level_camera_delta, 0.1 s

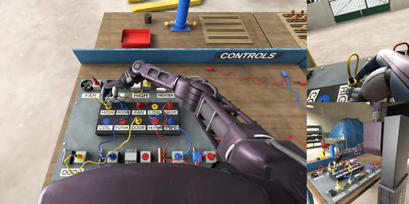R -198 525 275, -32 58 -75, -94 -7 35, 4, tips 15 28 104, 13 51 105, 6 38 53, -9 36 47, -18 35 43. Base. Head 0 62. Camera 608, 0 88 47, 100 0 0

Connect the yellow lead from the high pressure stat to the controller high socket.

R502502501500500501496t501521492i504479491m500499501r500499500l500500500 E501500
